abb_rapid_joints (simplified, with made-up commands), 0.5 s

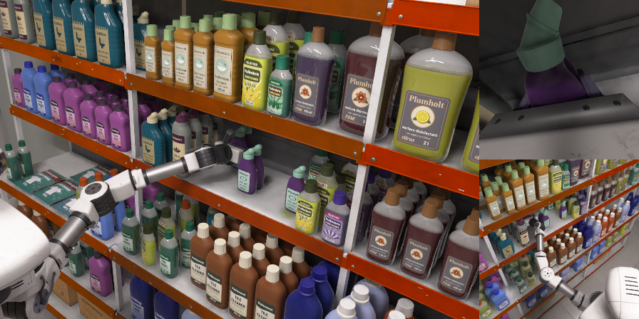R joints -26 105 82 59 140 41 -56, 1093 -55 1148, 99 -1 -15, -1 -100 -1, 66. Torso joints 514. Base. Camera -140 -950 1829, 72 54 -43, 62 -79 4
MoveAbsJ [-25.8,104.6,82.1,59.1,140.2,41.3,-56.4], v10, fine, tool0;
g_MoveTo 65.7;
Set_torso [514.0];
Set_base [0.0,0.0,0.0];

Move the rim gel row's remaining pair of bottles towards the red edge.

MoveAbsJ [-27.5,104.7,81.6,62.7,141.1,43.0,-57.9], v30, fine, tool0;
g_MoveTo 62.8;
